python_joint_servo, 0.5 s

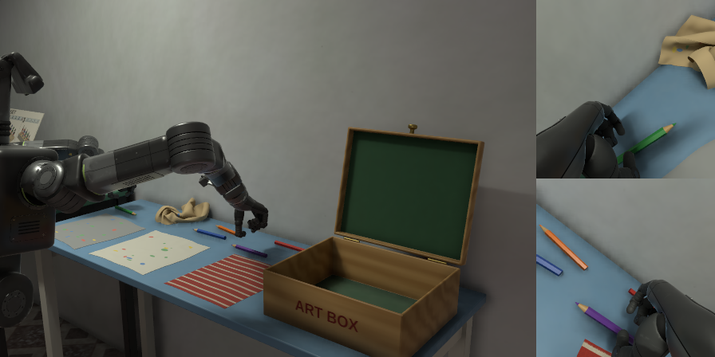R joints -27 115 16 106 69 -36 58, 523 -429 54, 0 0 -100, 99 -17 0, 14, tips 17 26 106, 17 68 107, 6 43 74, -10 40 66, -22 39 60. L joints 92 43 -84 90 -118 60 -142, 633 183 54, 0 0 -100, -97 25 0, 14, tips 17 -26 107, 17 -68 108, 6 -43 74, -10 -40 66, -22 -39 59. Torso joints 174. Base. Camera -765 -1268 615, 83 50 -25, 51 -86 -1
right.servo_j([-0.475, 1.999, 0.284, 1.855, 1.199, -0.633, 1.011])
right.gripper.move(0.014)
right.move_thumb(0.017, 0.026, 0.106)
right.move_index(0.017, 0.068, 0.107)
right.move_middle(0.006, 0.043, 0.074)
right.move_ring(-0.010, 0.040, 0.066)
right.move_little(-0.022, 0.039, 0.060)
left.servo_j([1.607, 0.746, -1.469, 1.569, -2.062, 1.042, -2.472])
left.gripper.move(0.014)
left.move_thumb(0.017, -0.026, 0.107)
left.move_index(0.017, -0.068, 0.108)
left.move_middle(0.006, -0.043, 0.074)
left.move_ring(-0.010, -0.040, 0.066)
left.move_little(-0.022, -0.039, 0.059)
torso.move(0.174)
base.move(0.000, 0.000, 0.000)

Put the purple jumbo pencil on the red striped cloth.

right.servo_j([-0.617, 1.999, 0.322, 1.828, 1.054, -0.566, 1.132])
right.gripper.move(0.015)
right.move_thumb(0.017, 0.027, 0.106)
right.move_little(-0.021, 0.039, 0.060)
left.servo_j([1.540, 0.739, -1.488, 1.546, -2.115, 0.964, -2.460])
left.move_little(-0.021, -0.039, 0.060)
